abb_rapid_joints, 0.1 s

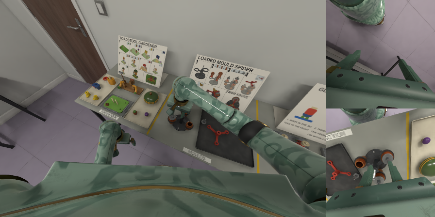R joints 45 15 -58 97 93 -132 131, 413 -58 147, 1 1 -100, 36 93 1, 42. L joints -12 -3 2 112 39 -120 37, 278 244 4, 0 0 -100, 0 100 0, 110. Torso joints 435. Base. Camera 107 5 659, 55 3 -83, 5 -100 0
T_ROB_R: MoveAbsJ [45.4,15.3,-58.4,96.9,92.8,-132.4,131.3], vmax, fine, tool0;
T_ROB_R: g_MoveTo 41.9;
T_ROB_L: MoveAbsJ [-11.6,-2.6,2.4,111.8,38.7,-119.5,37.4], vmax, fine, tool0;
T_ROB_L: g_MoveTo 110.0;
Set_torso [435.0];
Set_base [0.0,0.0,0.0];

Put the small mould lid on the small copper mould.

T_ROB_R: MoveAbsJ [43.0,23.7,-56.9,105.0,96.2,-133.1,129.6], vmax, fine, tool0;
